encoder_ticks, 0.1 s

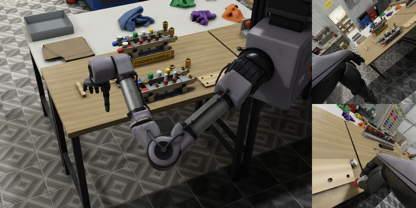R joints -5 40 72 5 -59 79, 365 -673 82, 0 1 -100, 26 -97 -1, 9, tips 15 35 124, 21 59 125, 5 58 125, -12 42 57, -27 38 53. L joints 23 63 119 80 -86 -3, 480 400 458, 0 0 -100, -82 57 0, 96, tips 15 12 123, 26 -105 124, 5 -106 125, -16 -106 122, -40 -102 103. Torso joints 704. Base. Camera -357 1229 1335, 47 -64 -61, -81 -59 -1
1991,2506,2865,2100,1381,2951,9,15,35,124,21,59,125,5,58,125,-12,42,57,-27,38,53,2310,2761,3400,2960,1068,2009,96,15,12,123,26,-105,124,5,-106,125,-16,-106,122,-40,-102,103,704,0,0,2048

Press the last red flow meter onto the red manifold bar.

1989,2509,2869,2104,1377,2950,0,17,48,119,21,52,123,5,52,122,-12,43,56,-27,39,52,2310,2761,3400,2960,1068,2009,96,15,12,123,26,-105,124,5,-106,125,-16,-106,122,-40,-102,103,704,0,0,2048
